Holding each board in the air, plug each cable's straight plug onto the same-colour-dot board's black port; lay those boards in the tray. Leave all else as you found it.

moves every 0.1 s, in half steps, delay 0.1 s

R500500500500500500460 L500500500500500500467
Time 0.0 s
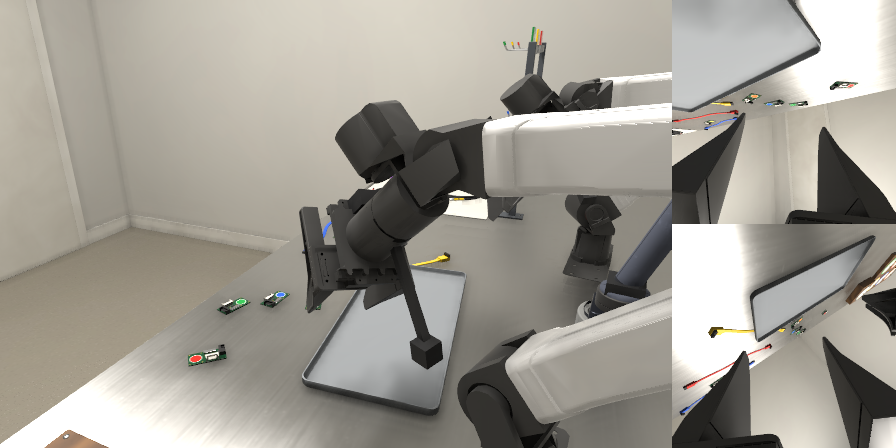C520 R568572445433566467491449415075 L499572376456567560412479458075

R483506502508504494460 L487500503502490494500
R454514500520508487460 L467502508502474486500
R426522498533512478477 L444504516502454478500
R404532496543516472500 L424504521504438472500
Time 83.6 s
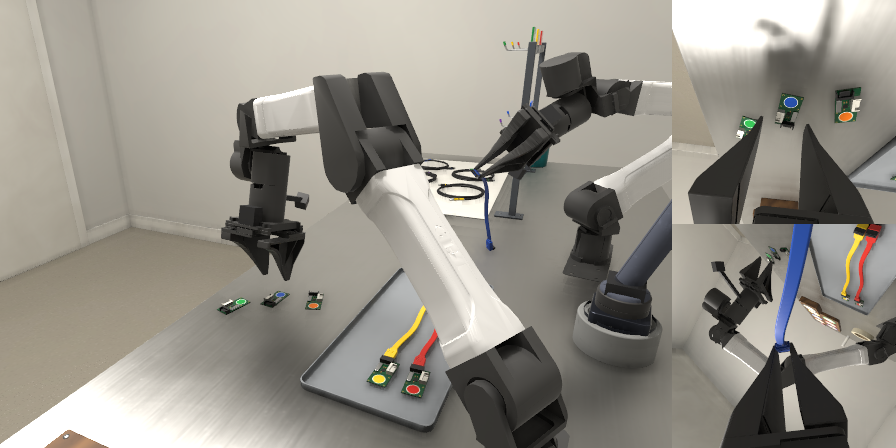C520 R557555448416541464555561442013 L474590428486597482587503451042

hold
L495516488499500502500
L492524477
L497528474
L494518478
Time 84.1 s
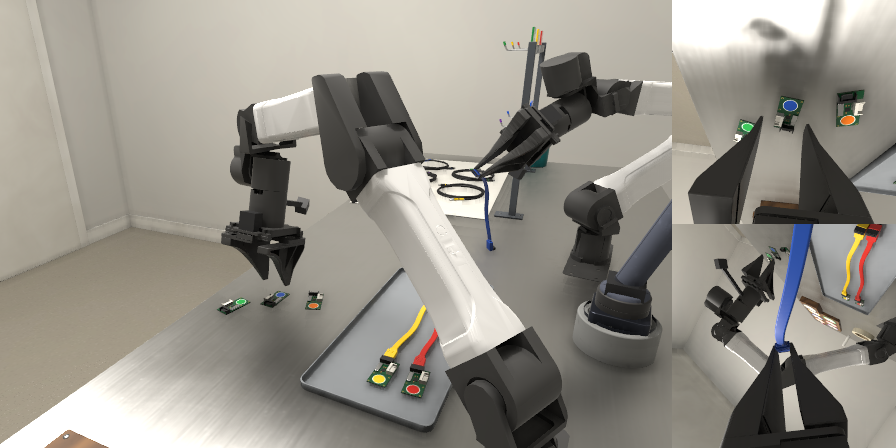C520 R557555448416541464555561442013 L474591427486597482587504452042

L491506487505500505500
L491496494
L491494495
L491498495501500502500
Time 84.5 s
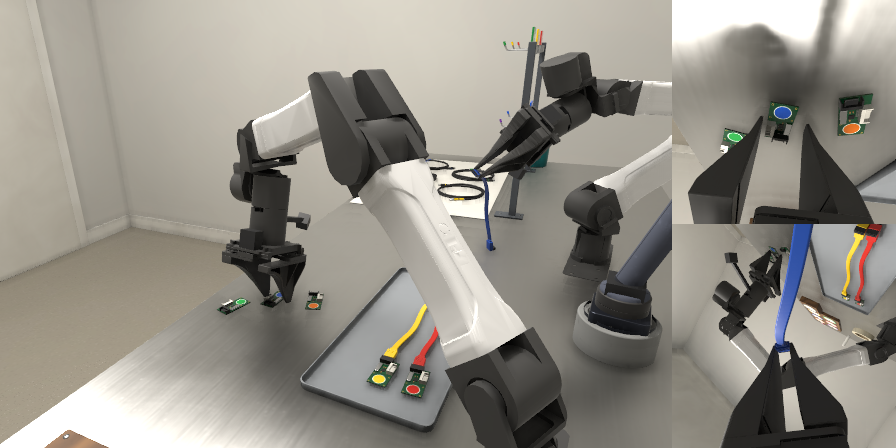C520 R557555448416541464555561442013 L474597424486597481587503451042

L496512493498500499500
L498524491496500499500
L498524491
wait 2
L498524491496500499460
L498524491496500499460
L498524491496500499460
hold
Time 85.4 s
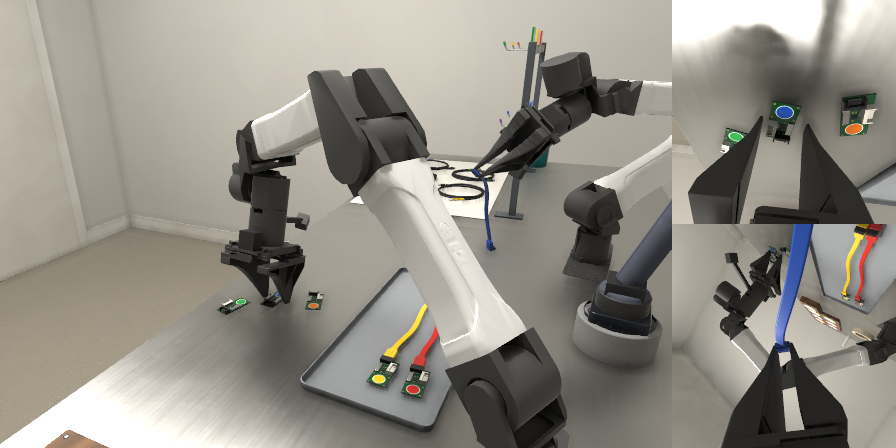C520 R557555448416541464555561442013 L474598424486597481587503451042

hold
L496524491496500499471
hold
hold
hold
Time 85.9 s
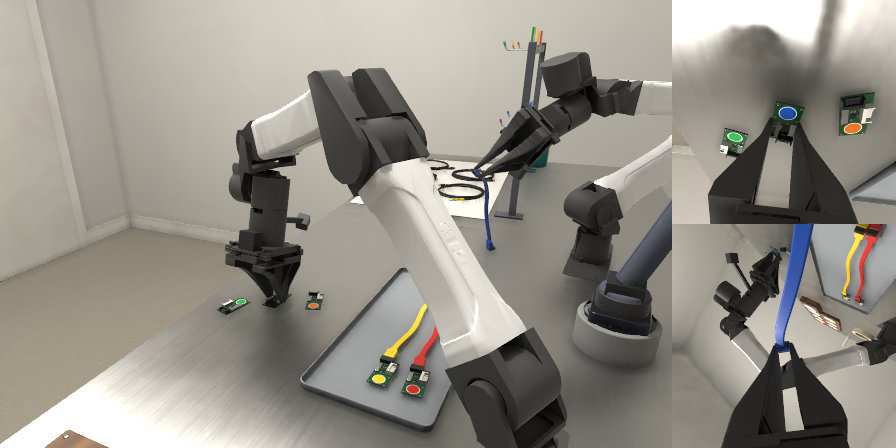C520 R557555448416541464554561442013 L474598424487597481587503451024

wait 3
L494508484
L487480472498498501500
L473462453502506501500
L458456441506518500500
L449460436510536501500
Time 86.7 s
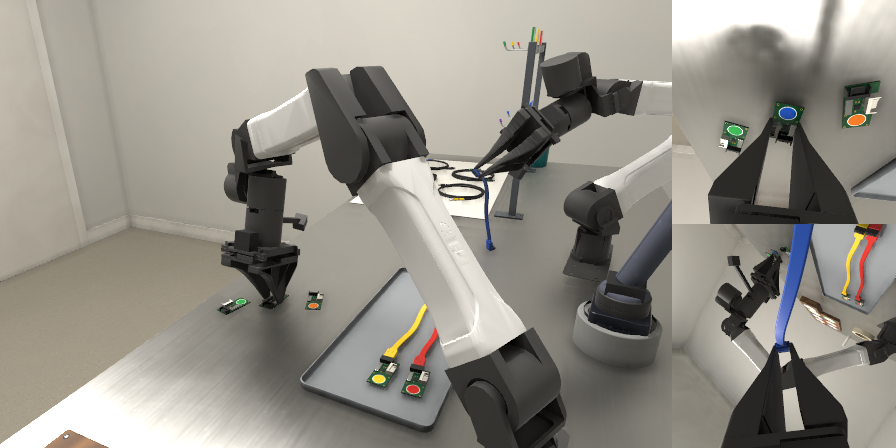C520 R557555448416540464554561442013 L472597420487597481587501450024

L448466434512552503500
L451474429509562505500
L450484426504566507500
L452492425499562510500
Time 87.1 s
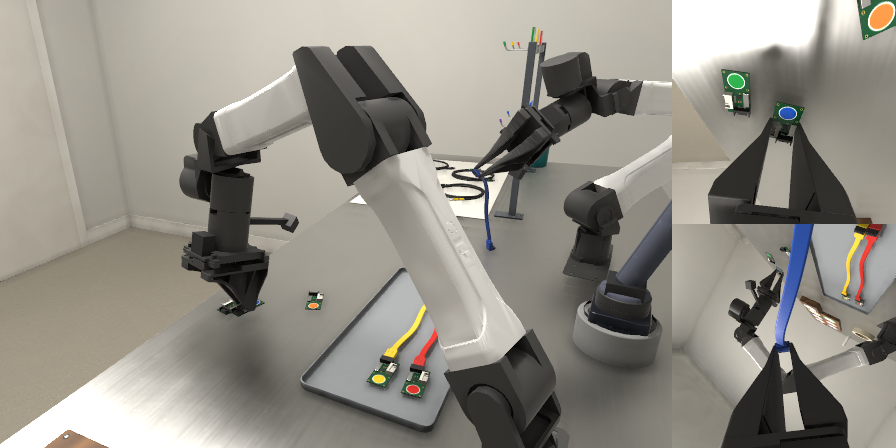C520 R557555448416540464554561442013 L463592407483598489568504427024

L454498425497556512500
L458502435497542510500
L461506446500526508500
L470512457501512504500
